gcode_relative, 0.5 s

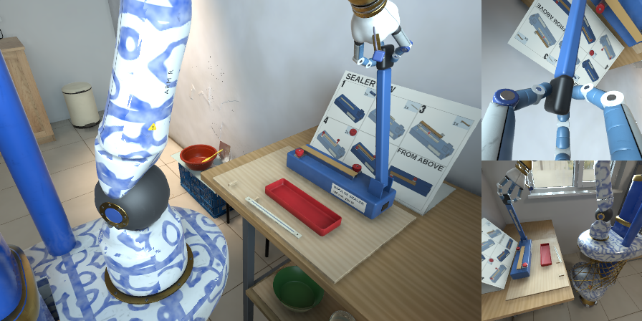R 636 -34 1166, 68 9 -73, -17 99 -4, 25, tips 0 -23 146, 15 12 144, -16 12 145. Base. Camera -44 -425 1355, 50 68 -54, 80 -60 -1

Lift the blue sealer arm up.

G91 G1 X-1.0 Y-105.2 Z6.2 A19.3 B-0.3 C0.2 S10.5
